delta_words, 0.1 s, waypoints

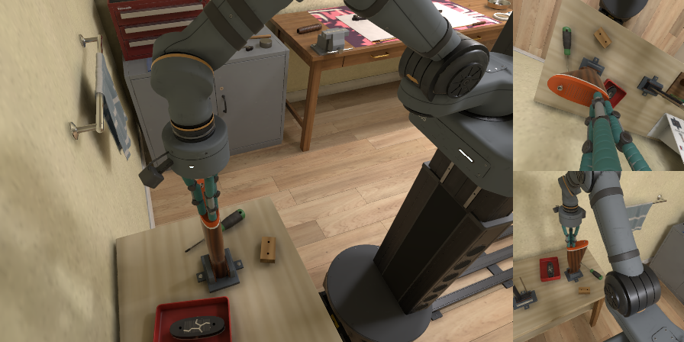R -95 491 379, 0 100 0, 100 0 -4, 14. Base. Camera 777, 0 71 70, 100 0 0

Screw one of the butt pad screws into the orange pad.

R right 0 ccw 41 B500500500
